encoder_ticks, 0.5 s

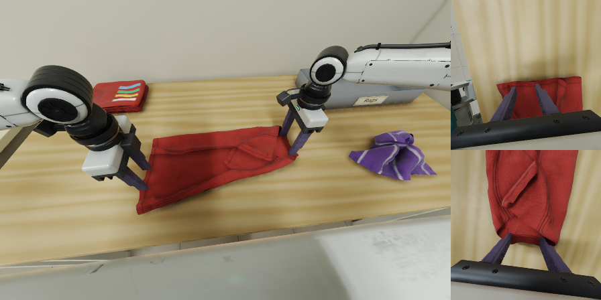R joints 103 54 -112 106 95 -77 -39, 446 -265 15, 0 0 -100, 100 0 0, 75. L joints 95 53 -95 127 92 -88 -14, 356 193 45, 1 0 -100, 100 3 1, 50. Torso joints 274. Base. Head -7 54. Camera 142 -8 433, 58 -7 -81, -12 -99 0
3226,2658,775,3258,3126,1170,1601,75,3131,2649,971,3495,3091,1052,1885,50,274,0,0,2048,1970,2667

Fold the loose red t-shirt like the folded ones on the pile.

3226,2658,774,3259,3125,1170,1601,75,3137,2686,952,3624,3083,1063,2001,36,273,0,0,2048,1971,2666
